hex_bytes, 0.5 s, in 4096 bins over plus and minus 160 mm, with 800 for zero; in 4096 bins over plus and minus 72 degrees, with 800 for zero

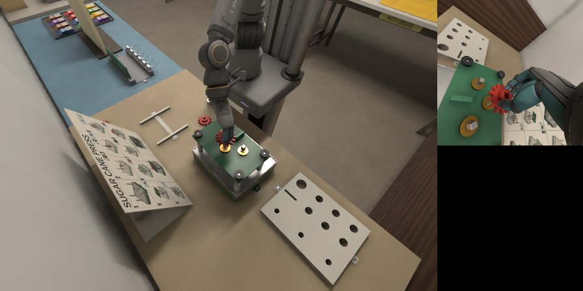R 19 476 352, 0 100 0, 18 0 -98, 21, tips 13 21 104, 18 54 106, 3 54 105. Base. Camera 718, 0 83 55, 100 1 0

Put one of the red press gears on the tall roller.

80280384D80080080FEC7800800800800800800800800800800800800
